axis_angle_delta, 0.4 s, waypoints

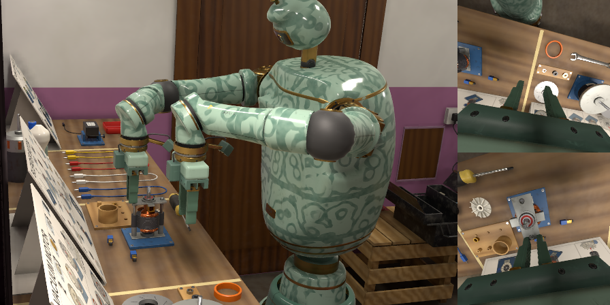R 527 -1 116, 1 -1 -100, 0 100 -1, 14. L 463 245 170, 0 1 -100, 0 100 1, 41. Base. Camera 826 1400 682, -34 -89 -30, -94 34 7

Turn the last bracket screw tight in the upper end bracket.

right position: -1.0 -0.5 0.0; rotation: 0.03 0.03 1.00 9.5; gripper: 1.2
left position: -0.1 0.1 0.1; rotation: -0.44 -0.51 -0.74 0.7
base: 0.0 0.0 0.1
